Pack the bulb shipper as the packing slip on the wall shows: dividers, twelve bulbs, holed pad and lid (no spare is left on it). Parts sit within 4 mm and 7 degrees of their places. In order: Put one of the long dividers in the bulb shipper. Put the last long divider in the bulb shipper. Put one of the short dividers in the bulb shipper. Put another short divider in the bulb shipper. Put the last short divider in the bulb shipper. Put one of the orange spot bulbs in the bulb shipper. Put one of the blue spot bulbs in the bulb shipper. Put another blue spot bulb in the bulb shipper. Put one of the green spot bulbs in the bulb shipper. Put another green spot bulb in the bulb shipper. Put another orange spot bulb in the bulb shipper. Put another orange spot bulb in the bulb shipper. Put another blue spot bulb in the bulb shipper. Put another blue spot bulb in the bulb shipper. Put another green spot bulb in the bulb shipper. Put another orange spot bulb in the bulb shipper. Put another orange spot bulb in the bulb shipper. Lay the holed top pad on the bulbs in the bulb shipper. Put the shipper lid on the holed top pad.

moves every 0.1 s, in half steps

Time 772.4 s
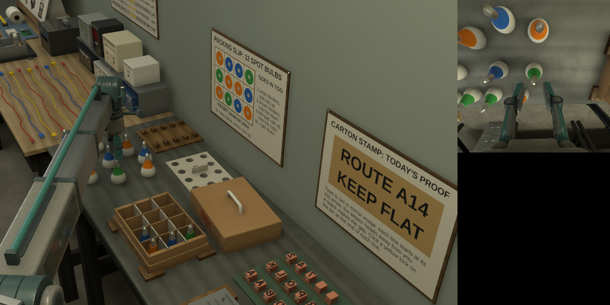C530 R407727635500600500553500415036e406671610

R500554500500500500464
R500534500
R500520500
hold
R500504500
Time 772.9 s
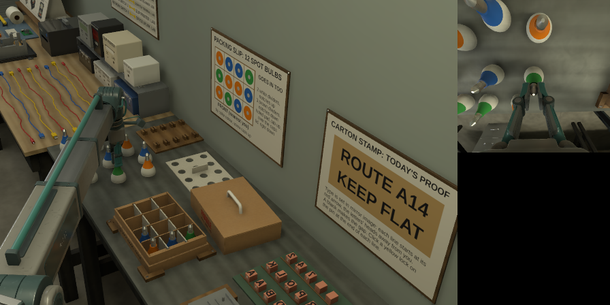C530 R407734635500600500553500415014e406677610

hold
hold
R500492500
R500478500
R500450500
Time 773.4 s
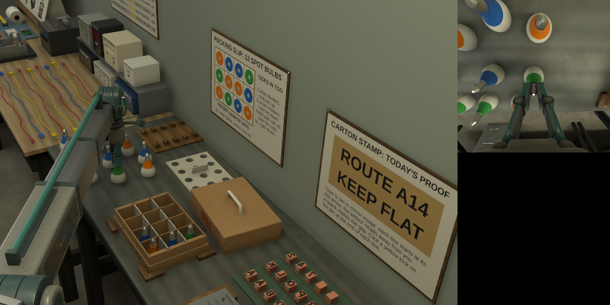C530 R407733635500600500553500415013e406676610

R502422498
R504398485
R512388468
R522398439
R533422411
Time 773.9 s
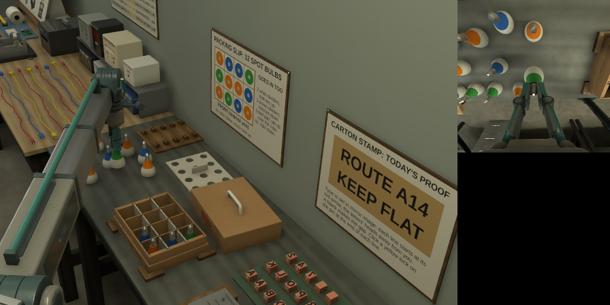C530 R408715631500600500553500415013e407661606

R540454388
R544478375
R547494369
R549500366
R547502367
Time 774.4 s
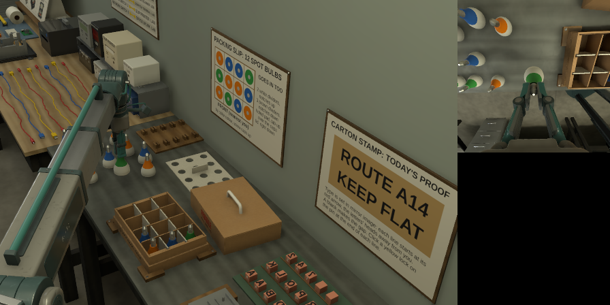C530 R417709607500600500553500415013e414656583

R549502366
R547502367
R549502366
R547502367
R547504369
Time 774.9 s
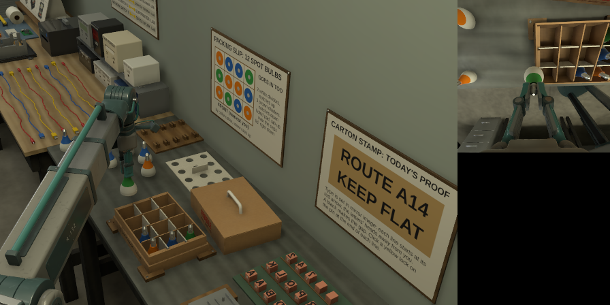C530 R426710581500600500553500415013e422657557

R544504377
R540502390
R529502415
R520500441
hold
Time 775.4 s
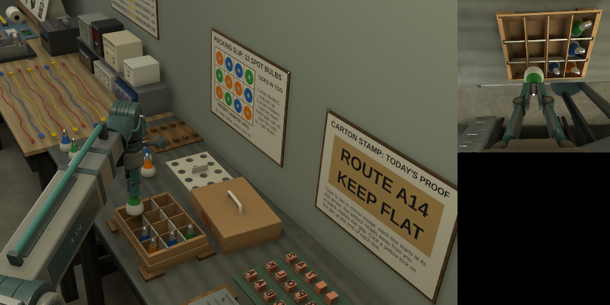C530 R433710561500600500553500415013e427658537

R506500485
hold
hold
hold
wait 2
R500512500
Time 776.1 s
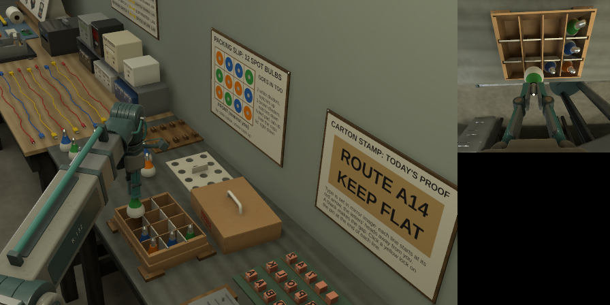C530 R434710559500600500553500415013e428658535

R500528500
R500558500
R500582500
R500598500
R500600500
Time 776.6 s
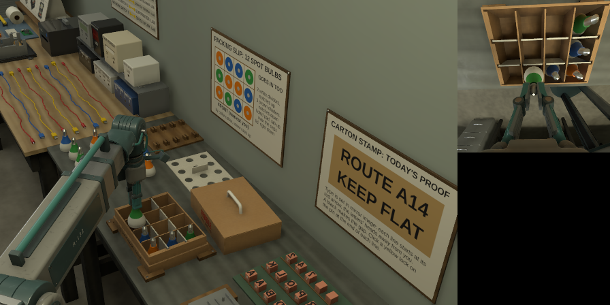C530 R434721559500600500553500415013e428667535

R500582500
R500560500
R500534500
R500516500500500502515
hold
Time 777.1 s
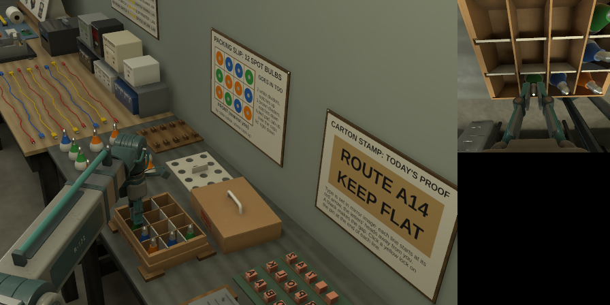C530 R434733559500600500553500415013e428676535

hold
R500500500500500500500
hold
hold
hold
hold
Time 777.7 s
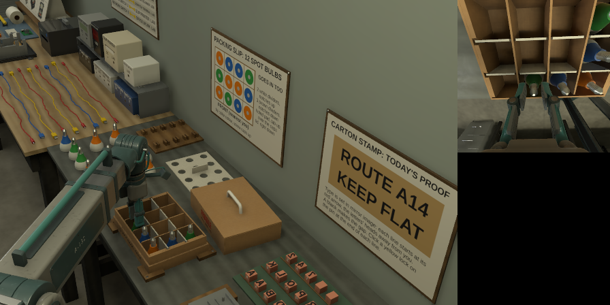C530 R434733559500600500553500415028e428677535

R500488500
R500472502
R499444510
R499424524
R496424561
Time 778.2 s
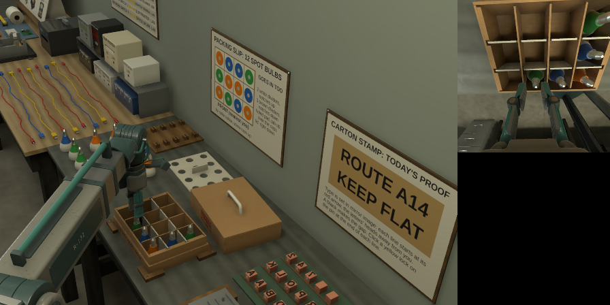C530 R434725561500600500553500415028e428671536

R495442600
R495468630
R493488646500500500508
R494498652
R492502652
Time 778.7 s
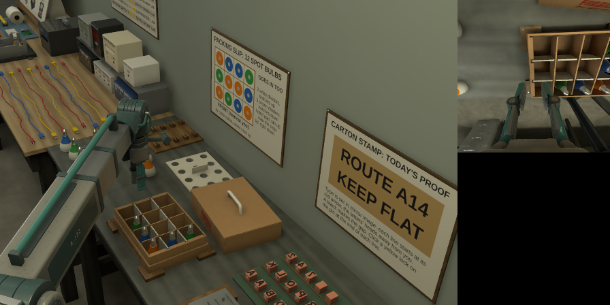C530 R433719586500600500553500415033e428665559

R494504652
R492504652
R494504652
R494504652
R494504652
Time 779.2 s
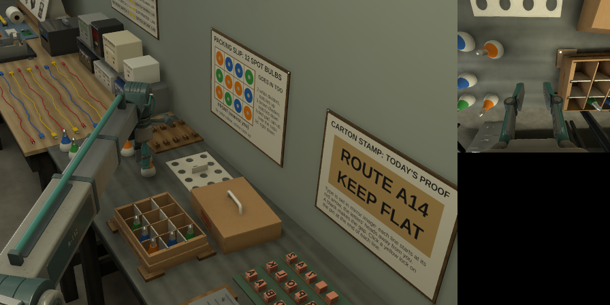C530 R432720616500600500553500415036e428665589

R492504650
R493504644
R495504630
R495504602
R498502573
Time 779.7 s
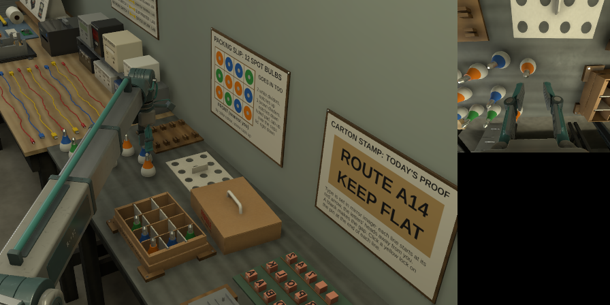C530 R431721642500600500553500415036e427665616

R497500541
R499500520
hold
hold
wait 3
R500512500
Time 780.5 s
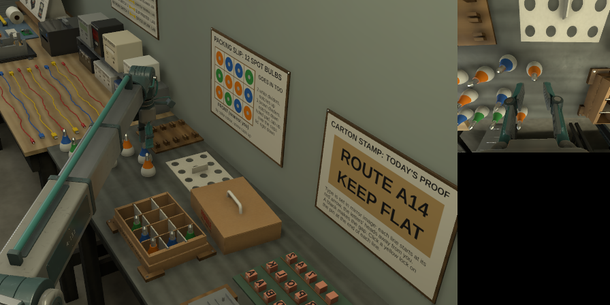C530 R430721645500600500553500415036e427666621

R500526498
R500550498
R500566498
R500564500
R500552500500500500464
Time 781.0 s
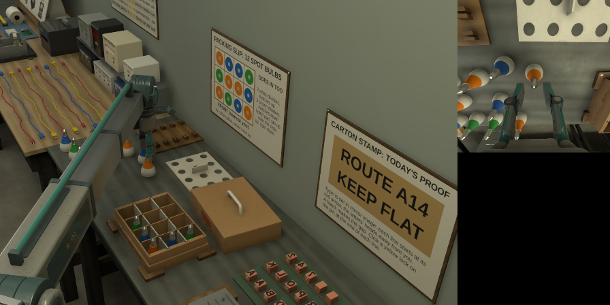C530 R430730645500600500553500415036e427673620

R500534500
hold
R500508500
R500504500
hold
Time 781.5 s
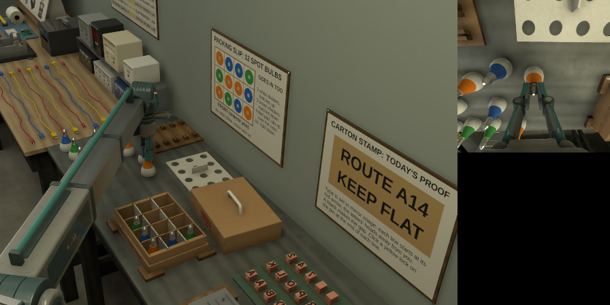C530 R430734645500600500553500415013e427677620

hold
R500492500
R500476500
R500448500
R502418498
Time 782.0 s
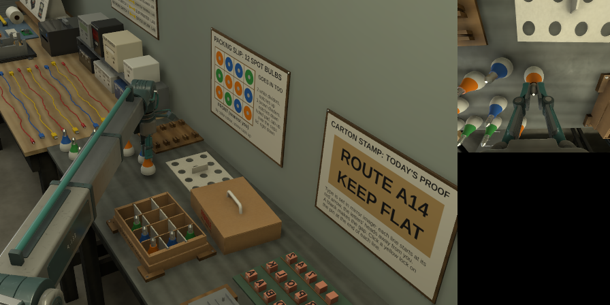C530 R430731645500600500553500415013e427675620

R504396483
R510386466
R517400433
R525424404
R530456379
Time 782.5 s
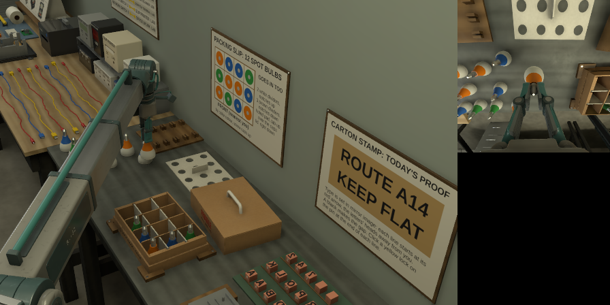C530 R432712637500600500553500415013e429658612

R535478368
R534492362
R534500362
R536502360
R536502360
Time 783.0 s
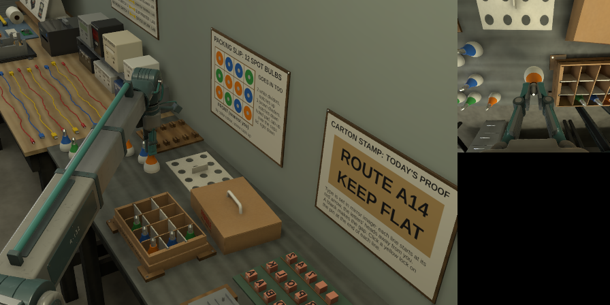C530 R439709611499600500553501415013e434656586

R536502360
R536502360
R534502360
R536502360
R534504360
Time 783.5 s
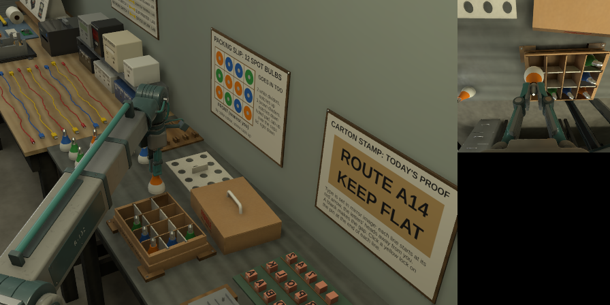C530 R446710584499600501553501415013e439657560

R534504362
R531502373
R529502385
R522500410
R516502437
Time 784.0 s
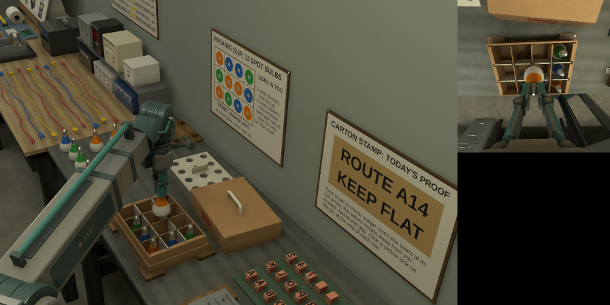C530 R452710559499600501553501415013e443658536

R509500464
hold
hold
hold
hold
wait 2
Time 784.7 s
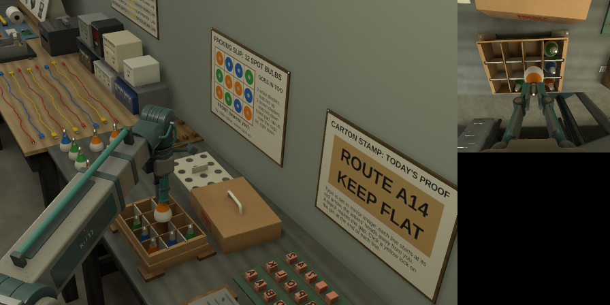C530 R453710555500600500553500415013e444658532

R500512500
R500528500
R500558500
R498582500
R498600500
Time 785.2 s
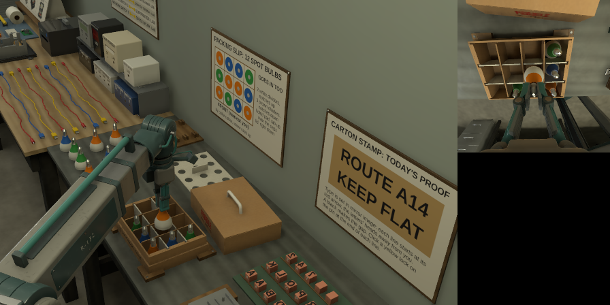C530 R453719555500600500553500415013e444664532

R498600500
R500582498
R500560498
R500534498
R500516500500500500516
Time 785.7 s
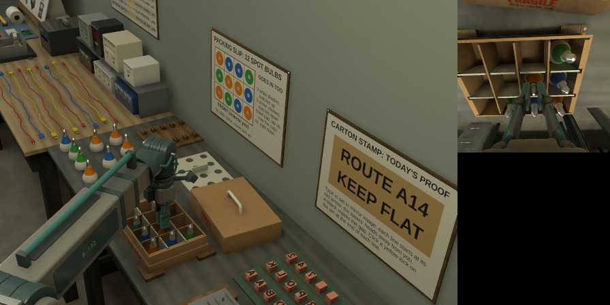C530 R453733555500600500553500415013e444676532

hold
hold
hold
hold
hold
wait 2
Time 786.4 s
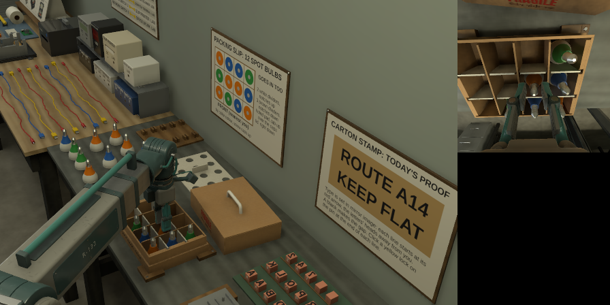C530 R453733555500600500553500415029e444677532

R500488500
R500474500
R495446507
R486426516
R463424541
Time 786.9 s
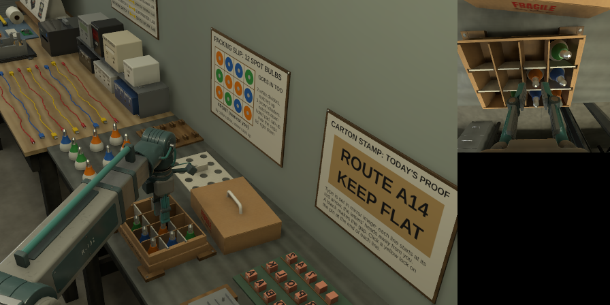C530 R452725556500600500553500415029e443671533

R439440569
R417464592
R407484605500500500507
R403496608
R402502610
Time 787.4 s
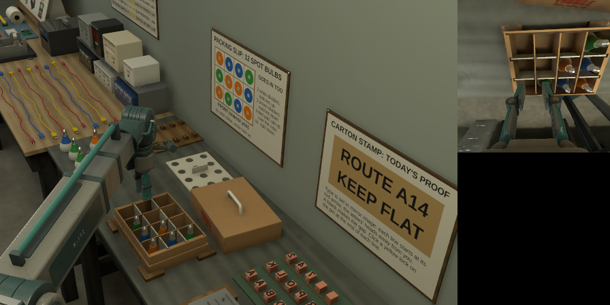C530 R436719574500600500553500415035e432665548

R402502610
R402502610
R402502610
R402504610
R402504610
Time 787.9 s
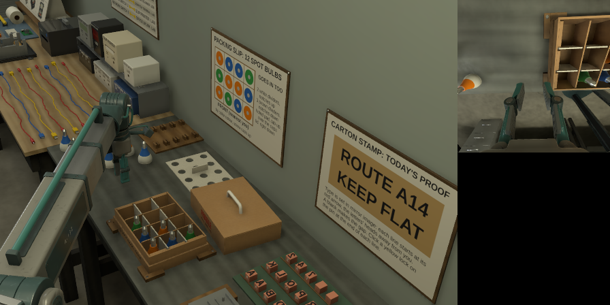C530 R417720595500600500553500415036e416665569

R402504610
R402504610
R402504610
R402504610
R403504608
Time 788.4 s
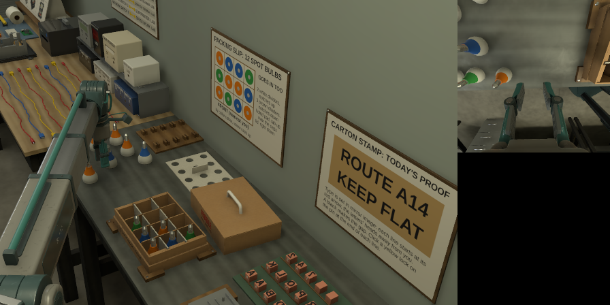C530 R398720617500600500553500415036e400665590

R407502601
R417502592
R435502573
R454502550
R474500530
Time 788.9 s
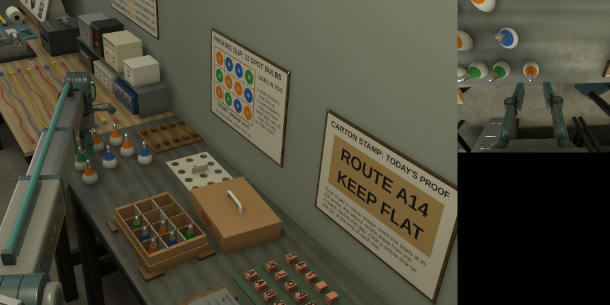C530 R384721632500600500553500415036e387666607

hold
hold
hold
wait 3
R500512500
R500528500
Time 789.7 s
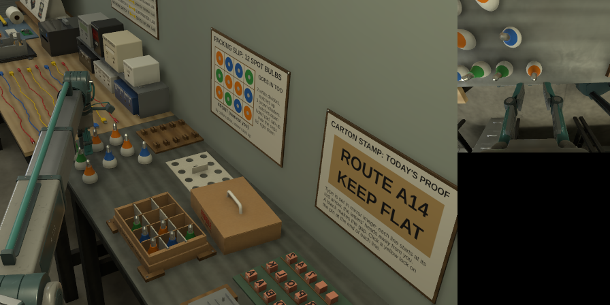C530 R383721633500600500553500415036e385666609

R502550500
R502566500
R502566500
R500554500500500500464
R500534500
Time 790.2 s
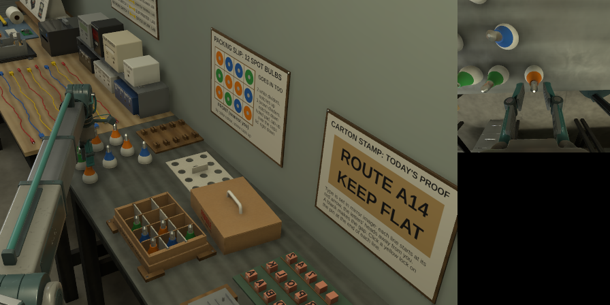C530 R384732634500600500553500415036e386675609

R500520500
hold
R500504500
hold
R500502500
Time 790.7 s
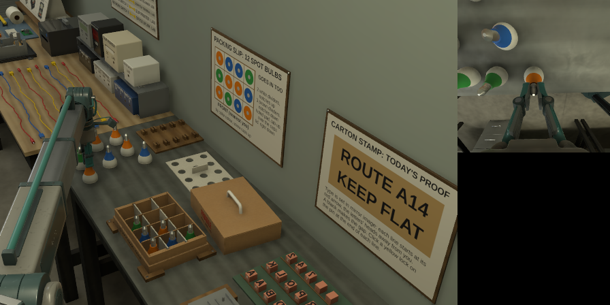C530 R384734633500600500553500415013e386677609

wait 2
R500492500
R500478500
R500448500
R502420498
R511396489
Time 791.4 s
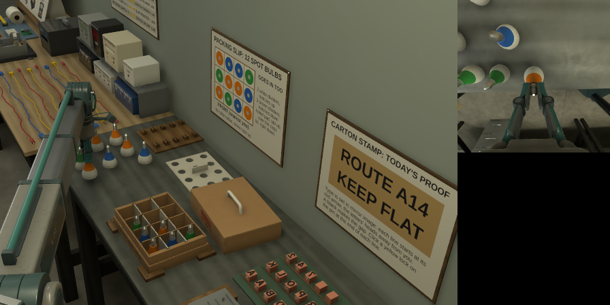C530 R384728633500600500553500415013e386672609

R523388477
R544400452
R565422431
R583454412
R592476401
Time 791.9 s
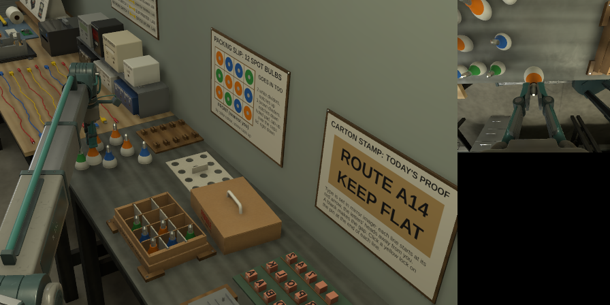C530 R392710624500600500553500415013e393656599

R595492397
R595498396
R595500397
R595502397
R595504396
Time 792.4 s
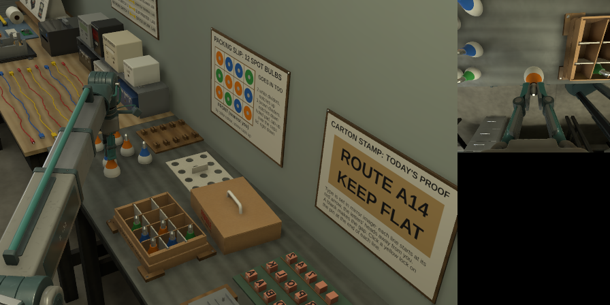C530 R411709604499600500553501415013e409656579

R597504396
R597502396
R597502396
R597502396
R595502398
